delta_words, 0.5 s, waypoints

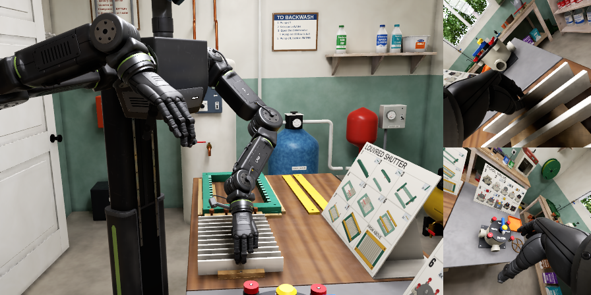R -97 126 668, 0 100 0, 86 0 -50, 81, tips 13 -10 103, 18 89 104, 3 90 105, -11 90 102, -24 88 86. L 38 493 904, 1 99 -14, -6 14 99, 1, tips 13 -32 104, 20 -46 105, 5 -46 105, -8 -34 55, -18 -33 50. Base. Camera 539, 0 21 98, 100 2 0

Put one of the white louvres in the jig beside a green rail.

R right 0 tipaway 0 L up 34 away 2 tipaway 0 close 1t506461474i495519489m499520487r500500496l502500497 B500500500
